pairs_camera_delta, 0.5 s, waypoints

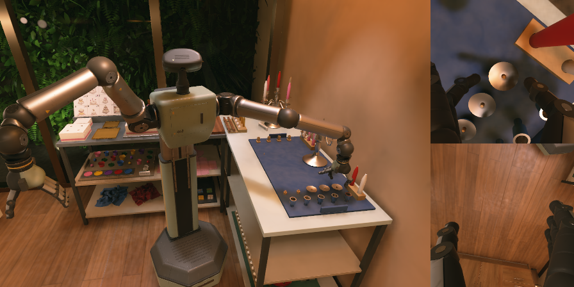R -550 195 790, -1 88 48, 89 -21 40, 126, tips 0 -75 145, 23 74 147, 0 74 147, -23 74 147. L 678 204 1391, 16 77 62, 63 40 -67, 64, tips 0 42 145, 23 -96 135, 0 -40 147, -23 -101 131. Base. Camera 914, 1 -88 -48

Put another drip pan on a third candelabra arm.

R: position x=+0 y=+0 z=+0 | L: position x=-2 y=+31 z=+13 rotation rx=+0.2 ry=+0.7 rz=-0.1 grip=-12 thumb thumb_x=+0 thumb_y=-6 thumb_z=+0 index index_x=+0 index_y=-6 index_z=-6 middle middle_x=+0 middle_y=+7 middle_z=+0 ring ring_x=+0 ring_y=-2 ring_z=-2 | base forward=+0 left=+0 turn_left=+0.0
